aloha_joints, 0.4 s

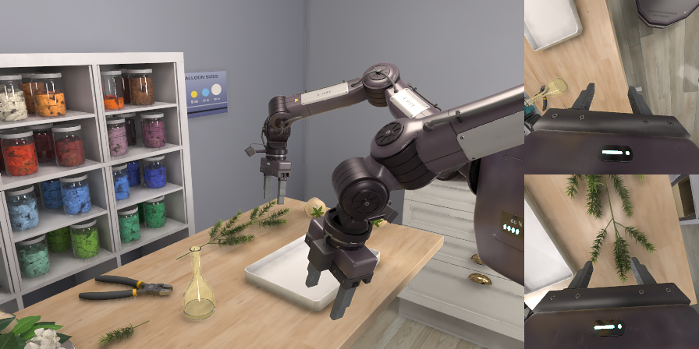R joints 10 120 -44 74 -61 44 66, 284 -701 107, 11 9 -99, 9 -99 -8, 70. L joints 139 -2 -131 93 -23 39 -156, 480 -112 156, 5 -29 -96, -6 95 -29, 61. Torso joints 733. Camera 812 386 532, -39 -88 -28, -91 42 -2
[2.420, -0.027, -2.283, 1.622, -0.407, 0.689, -2.718, 0.56, 0.180, 2.103, -0.775, 1.292, -1.066, 0.774, 1.155, 0.64, 0.733]

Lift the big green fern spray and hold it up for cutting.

[2.215, 0.167, -2.200, 1.798, -0.171, 0.175, -2.665, 0.18, -0.070, 2.025, -0.552, 1.083, -1.006, 0.943, 1.084, 0.20, 0.733]
